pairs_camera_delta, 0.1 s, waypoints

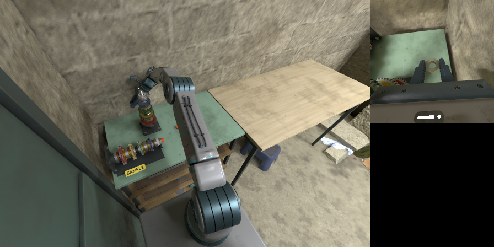R -315 -116 925, -65 67 35, -40 -69 60, 29. Camera 746, 0 -66 -75

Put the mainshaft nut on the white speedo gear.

position x=+1 y=-67 z=-78 rotation rx=-0.5 ry=+2.9 rz=+3.2 grip=-10
